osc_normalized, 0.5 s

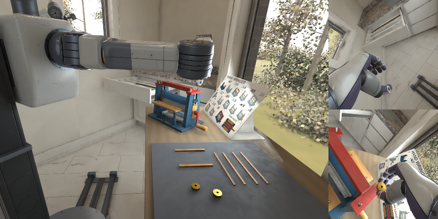R 583 -452 1082, 0 2 -100, 99 12 1, 19, tips 15 29 124, 24 62 125, 6 63 125, -10 43 56, -22 42 51. L 471 350 1219, 0 0 -100, -98 -20 0, 42, tips 15 -18 125, 21 -75 125, 4 -76 125, -12 -76 122, -27 -78 109. Base. Camera -301 -707 1258, 83 43 -35, 47 -88 4

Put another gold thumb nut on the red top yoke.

[0.002, 0.001, -0.078, 0.001, 0.000, -0.014, 0.92, 0.000, 0.000, 0.000, 0.000, 0.000, 0.000, 0.000, 0.000, 0.000, 0.000, 0.000, 0.000, 0.000, 0.000, 0.000, 0.000, 0.000, 0.000, 0.000, 0.000, 0.000, 0.12, 0.000, 0.000, 0.000, 0.000, 0.000, 0.000, 0.000, 0.000, 0.000, 0.000, 0.000, 0.000, 0.000, 0.000, 0.000, 0.000, 0.000, 0.000]
